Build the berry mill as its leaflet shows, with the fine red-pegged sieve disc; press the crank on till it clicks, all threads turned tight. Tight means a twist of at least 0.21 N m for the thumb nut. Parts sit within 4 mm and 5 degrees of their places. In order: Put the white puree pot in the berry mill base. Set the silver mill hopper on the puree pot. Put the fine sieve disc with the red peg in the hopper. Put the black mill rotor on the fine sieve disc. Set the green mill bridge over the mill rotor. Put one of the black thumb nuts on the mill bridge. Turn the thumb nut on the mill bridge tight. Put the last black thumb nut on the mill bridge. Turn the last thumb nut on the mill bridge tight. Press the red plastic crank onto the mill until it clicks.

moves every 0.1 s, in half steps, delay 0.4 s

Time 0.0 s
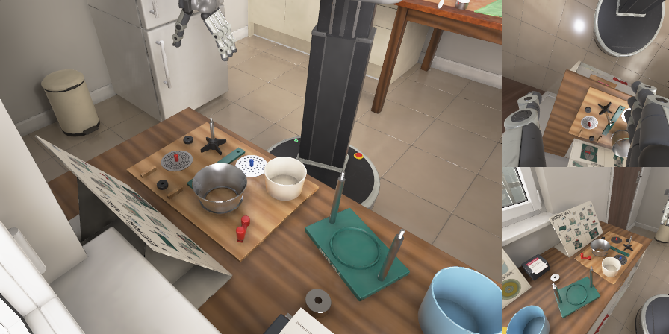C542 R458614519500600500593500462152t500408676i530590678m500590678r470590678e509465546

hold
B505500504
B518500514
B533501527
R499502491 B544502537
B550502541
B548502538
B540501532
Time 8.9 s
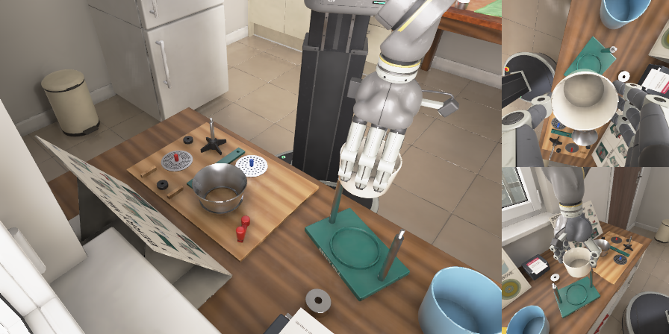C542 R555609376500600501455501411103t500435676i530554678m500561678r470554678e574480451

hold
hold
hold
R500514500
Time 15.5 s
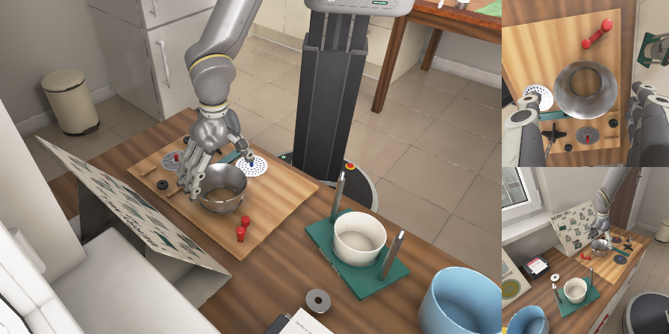C542 R477648412500600500421500439152t500407676i530591678m500590678r470591678e525500447

R500526500
R500516500
R500510500
hold
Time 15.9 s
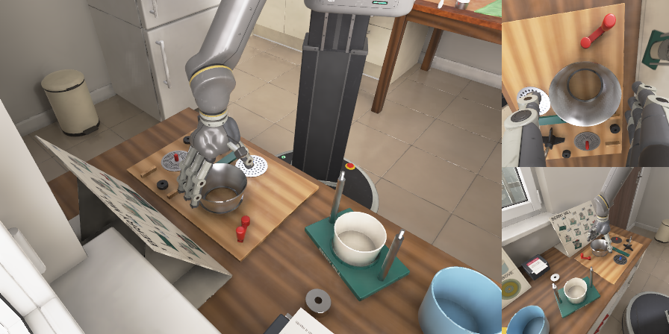C542 R476655412500600500421500438152t500407676i530591678m500590678r470591678e522506445

hold
hold
Rt500504500i500495500m500496500r500496500
Rt500512500i500488500m500488500r500488500
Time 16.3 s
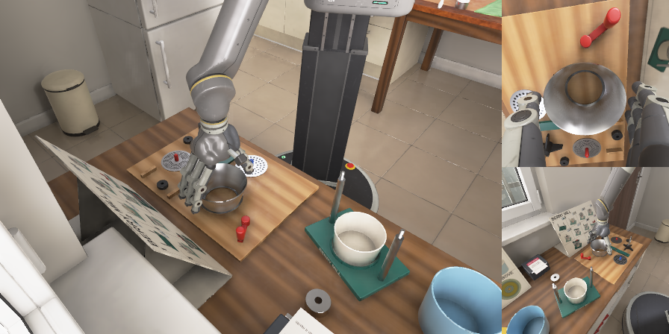C542 R476658412500600500421500438152t500407676i530591678m500590678r470591678e522508445

Ri500488500r500488500
Rt500510499i500489499m500490499r500489499
Rt500508499i500489499m500490499r500489499
Rt500499500i500488500m500489500r500489500
Rt500493500i500487500m500502500r500488500
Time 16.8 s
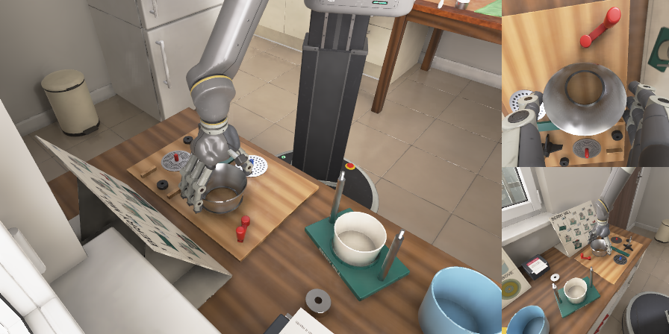C542 R476658412500600499421500438140t500417677i530580678m500580679r470580679e522508445

Rt500501502i500499501m500498501r500500501
Rt500511503i500501501m500497501r500500501
Rt500521504i500500501m500490502r500500501
R500498500i500495500r500495500
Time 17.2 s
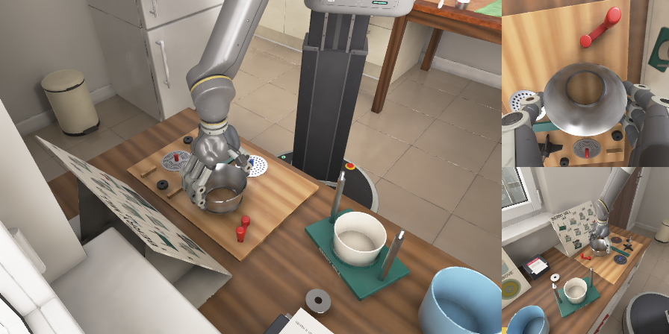C542 R476658412500600499421500438137t500415675i530566678m500575678r470566678e522508445

R500490500t500518502i500491500m500486501r500491500
R500476500r500490501
R505458498t500516502i500491501m500485502
R510446496m500487502
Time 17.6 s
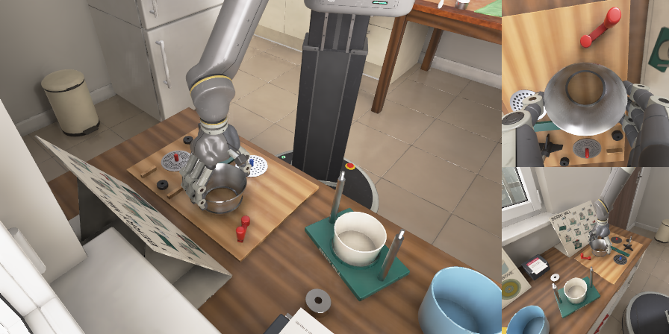C542 R476658412500600500421500438132t500420677i530569678m500576678r470570678e522508445

R522434489
R536428485
R551426475
R562426469
